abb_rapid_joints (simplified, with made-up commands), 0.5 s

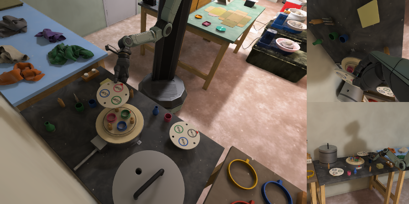R joints 47 17 81 44 -56 127, 656 -406 193, 99 -10 10, 10 0 -99, 2, tips 19 42 149, 31 63 149, 8 64 149, -14 52 68. Torso joints 668. Base. Camera 1291 -277 816, -63 9 -78, 5 100 8
MoveAbsJ [47.1,16.8,80.9,43.6,-55.7,127.4], v10, fine, tool0;
g_MoveTo 1.9;
Set_thumb [19.4,42.1,149.0];
Set_index [30.7,62.8,149.3];
Set_middle [8.3,63.6,148.5];
Set_ring [-13.6,52.1,67.6];
Set_torso [668.3];
Set_base [0.0,0.0,0.0];

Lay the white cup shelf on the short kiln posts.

MoveAbsJ [34.3,21.0,75.9,27.9,-43.2,147.4], v300, fine, tool0;
g_MoveTo 0.0;
Set_thumb [22.5,71.2,137.0];
Set_index [28.4,53.6,145.5];
Set_middle [7.3,56.0,145.4];
Set_ring [-13.6,52.2,67.6];
Set_base [0.1,0.0,0.0];
